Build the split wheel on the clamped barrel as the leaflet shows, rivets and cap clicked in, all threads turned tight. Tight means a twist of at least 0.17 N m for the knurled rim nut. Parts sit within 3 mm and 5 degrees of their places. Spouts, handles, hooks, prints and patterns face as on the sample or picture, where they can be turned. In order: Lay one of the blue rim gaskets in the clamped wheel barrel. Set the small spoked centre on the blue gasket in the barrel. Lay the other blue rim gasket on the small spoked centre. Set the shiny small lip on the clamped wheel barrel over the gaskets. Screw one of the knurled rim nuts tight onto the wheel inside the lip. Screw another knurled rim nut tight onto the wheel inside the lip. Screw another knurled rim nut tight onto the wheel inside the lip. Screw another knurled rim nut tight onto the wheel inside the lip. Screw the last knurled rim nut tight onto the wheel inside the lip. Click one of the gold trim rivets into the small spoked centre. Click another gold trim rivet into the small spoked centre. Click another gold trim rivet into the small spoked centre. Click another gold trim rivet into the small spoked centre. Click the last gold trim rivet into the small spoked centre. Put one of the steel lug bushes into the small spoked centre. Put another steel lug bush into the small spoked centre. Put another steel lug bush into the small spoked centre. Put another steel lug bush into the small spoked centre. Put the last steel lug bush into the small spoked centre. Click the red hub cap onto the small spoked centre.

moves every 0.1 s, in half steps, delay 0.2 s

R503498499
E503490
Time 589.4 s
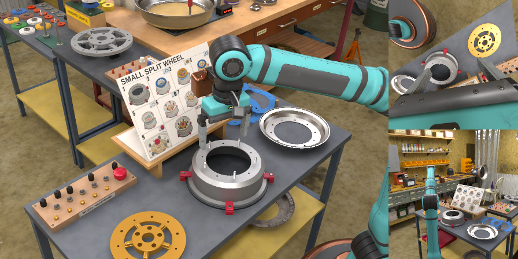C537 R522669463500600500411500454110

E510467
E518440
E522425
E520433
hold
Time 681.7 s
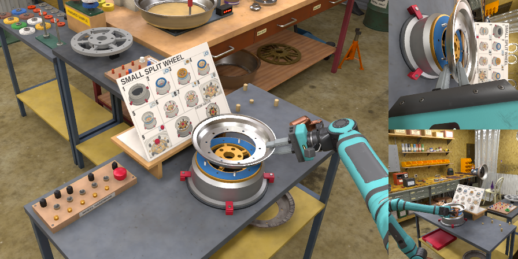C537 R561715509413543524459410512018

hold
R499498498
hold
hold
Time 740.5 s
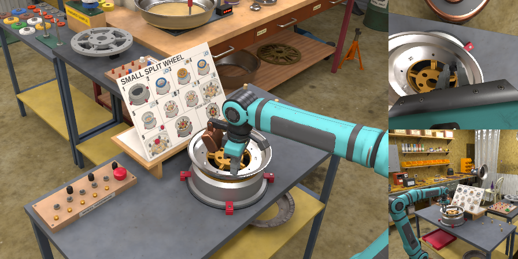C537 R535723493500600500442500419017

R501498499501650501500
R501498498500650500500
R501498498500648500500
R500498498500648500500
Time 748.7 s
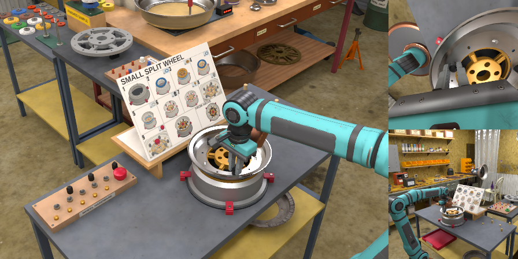C537 R535723493500600500449500586017

R502498499500642500500
R502498498500604500500
R502498498500558500500
R501498497500522500500
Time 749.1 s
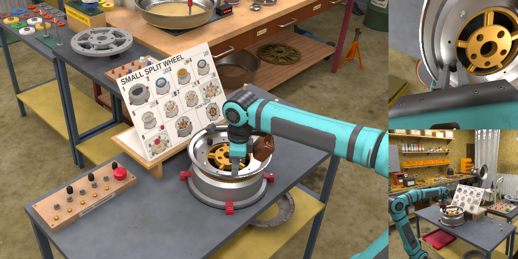C537 R535723493500600500527500596017

hold
hold
hold
R502498499500454500510
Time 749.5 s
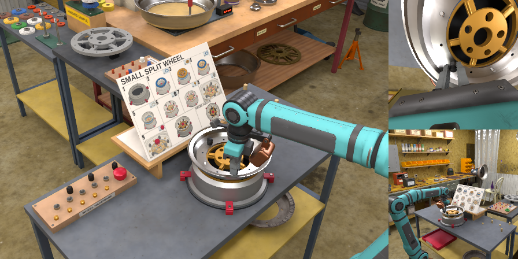C537 R535723493500600500543500590017

R502498499500406500507
R502498499500366500500
R501498498500354500500
R500498498500352500500
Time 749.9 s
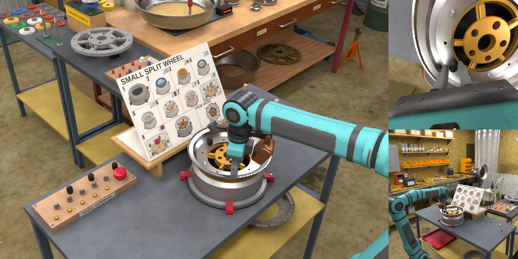C537 R535723493500600500506500600024

R500498498500350500500
R501498498502350501500
R501498498502350501500
R501498499501350501500
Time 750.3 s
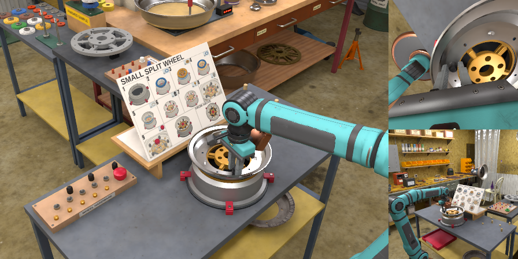C537 R535723493500600500438500579024

R502498499500350500500
R502500499500350500500
R502498498500350500500
R502498498500350500500
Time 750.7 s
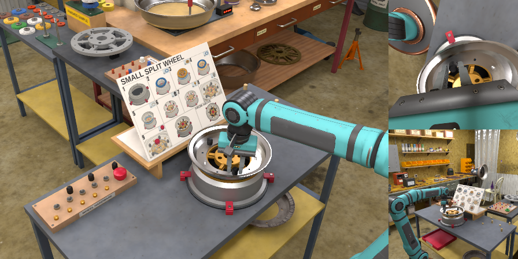C537 R535723493500600500400500496024

R500498498502350500500
R501498498502350501500
R501498498500350500500
R502498499500350500500
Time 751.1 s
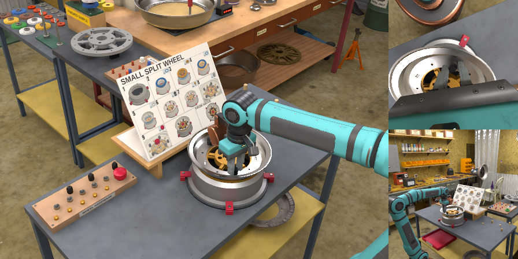C537 R535723493500600500428500430024

R502498499500350500500
R502498499500350500500
R502498498500350500500
R500498498500350500500
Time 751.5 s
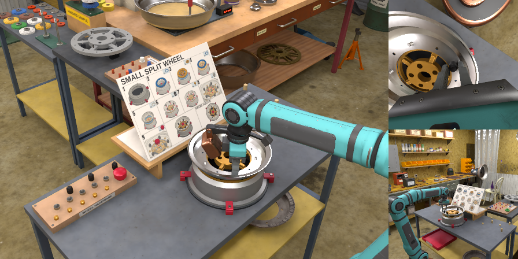C537 R535723493500600501514501401024

R501498498500350500500
R501498498500350500500
R501498499499350499500
R502498499499352498500
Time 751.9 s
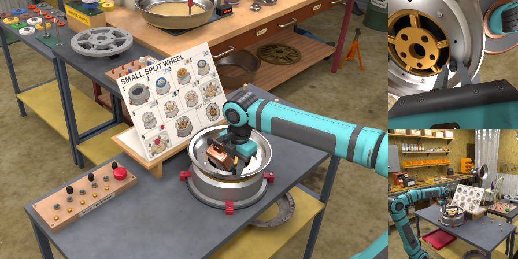C537 R535723493500600501583501444024

R500498500499352498500
R500498500500350500500
R500498498500358500500
R500498498500396500500
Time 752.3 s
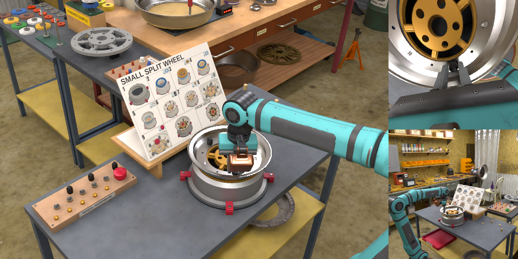C537 R535723493500600500597500524024

R501498498500442500500
hold
hold
hold
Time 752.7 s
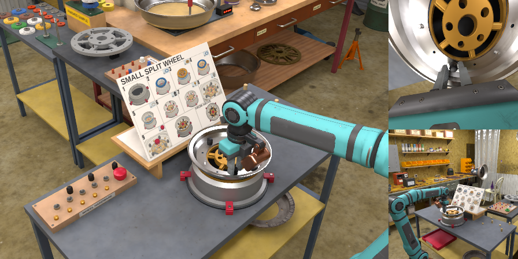C537 R535723493500600500577500564024

R501498498500500500487
hold
hold
hold
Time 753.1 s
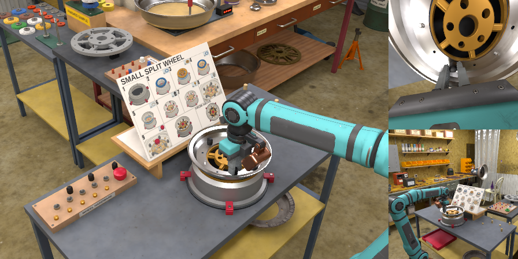C537 R535723493500600500576500565018

R501498498500508500500
R501498498500546500490
R501498498500592500500
R501498498500628500500
R501498498500644500500
R501498498500648500500
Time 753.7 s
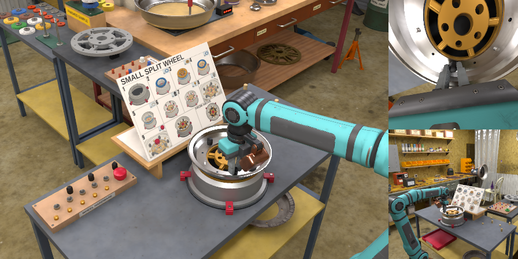C537 R535723494500600500591500540018

R500500498500650500500
R500500498500650500500
R499500498500650500500
R499500498500650500500
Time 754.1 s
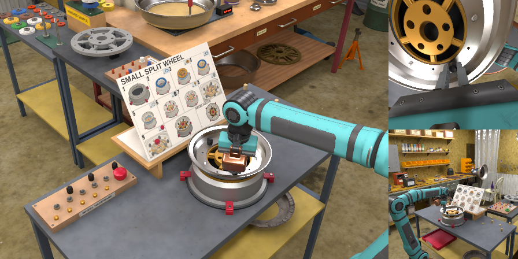C537 R535723494500600500595500470018

R500500497500650500500
R500500497500650500500
R499500497500650500500
R498500498500650500500
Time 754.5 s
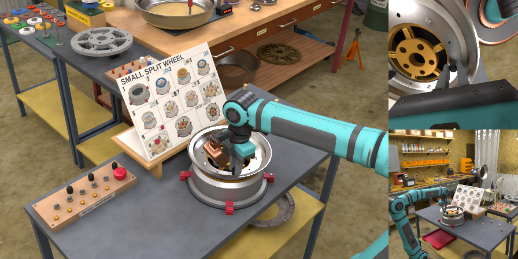C537 R536723493500600500542500409018

R498500498500650500500
R498500498500650500500
R499500498500650500500
R500500500500650500500
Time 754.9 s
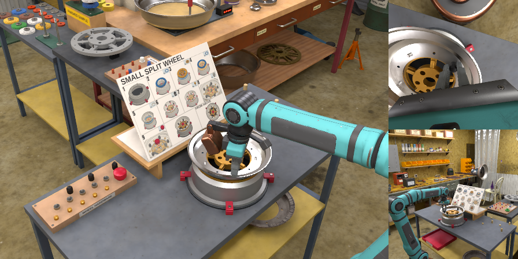C537 R536723493500600500451500413018

R500500500500650500500
R500500500500650500500
R500500500500650500500
R500500500500650500500
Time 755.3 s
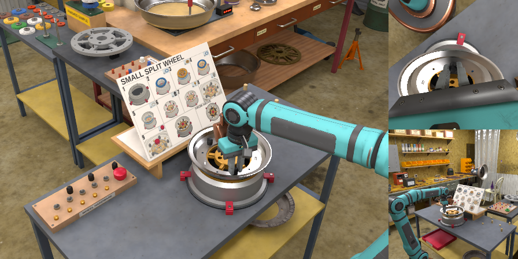C537 R536723493500600500405500468018

R500500500500650500500
R500500500500650500500
R500500500500650500500
R500500500500650500500
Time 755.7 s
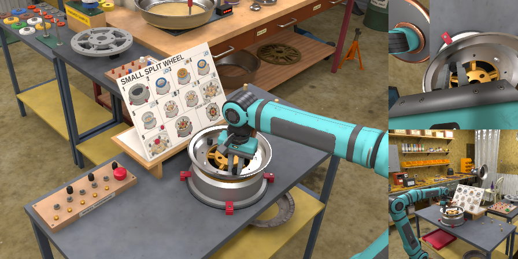C537 R535723493500600500418500557018

R501500498500650500500
R503500499500650500500
R502500498500642500500
R502500498500604500500
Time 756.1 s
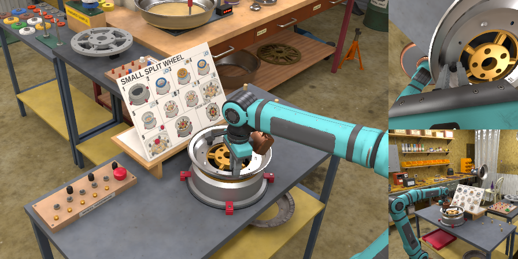C537 R535723493500600500488500599018

hold
hold
hold
hold
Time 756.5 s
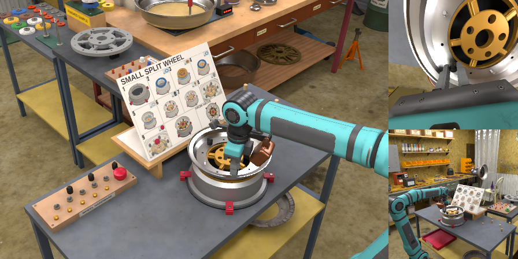C537 R535723493500600500542500591018

R502500499500500500500
R502500499500476500510
R502500499500432500507
R501498497500390500500
R501498497500364500500
